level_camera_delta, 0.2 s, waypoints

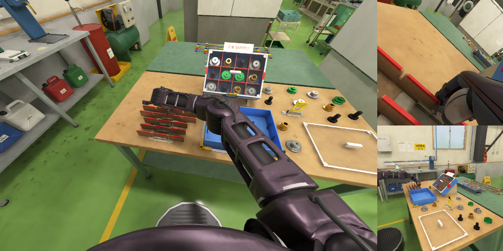R -107 496 494, 1 100 3, 18 -3 98, 0, tips 12 35 103, 19 45 105, 5 45 105, -8 33 53, -17 33 47. Base. Head 0 52. Camera 530, 0 79 62, 100 0 0

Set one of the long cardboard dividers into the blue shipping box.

R500484500501499500500t505526485i497485492m499485491r500500499l500500499 B500499500 E500499
